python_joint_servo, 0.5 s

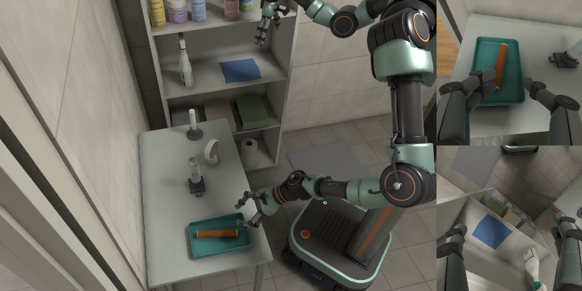R joints 43 -12 72 -10 -115 -86, 603 -141 332, 0 0 -100, 0 100 0, 126, tips 0 -75 146, 12 74 147, -12 74 147. L joints -45 36 98 -40 -35 -160, 283 531 98, 59 48 -64, 70 -71 11, 40, tips 0 29 145, 12 -27 146, -12 -28 146. Torso joints 918. Base. Camera -27 1001 1069, 43 -51 -74, -80 -60 -4
right.servo_j([0.753, -0.215, 1.250, -0.173, -2.010, -1.497])
right.gripper.move(0.126)
right.move_thumb(0.000, -0.075, 0.146)
right.move_index(0.012, 0.074, 0.147)
right.move_middle(-0.012, 0.074, 0.147)
left.servo_j([-0.783, 0.633, 1.719, -0.697, -0.611, -2.795])
left.gripper.move(0.040)
left.move_thumb(0.000, 0.029, 0.145)
left.move_index(0.012, -0.027, 0.146)
left.move_middle(-0.012, -0.028, 0.146)
torso.move(0.918)
base.move(0.000, 0.000, 0.000)

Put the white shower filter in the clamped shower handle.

right.servo_j([0.752, -0.215, 1.252, -0.174, -2.011, -1.497])
left.servo_j([-0.498, 0.472, 1.877, -0.291, -0.905, -2.708])
left.gripper.move(0.043)
left.move_thumb(0.000, 0.030, 0.145)
left.move_index(0.012, -0.029, 0.146)
left.move_middle(-0.012, -0.030, 0.146)
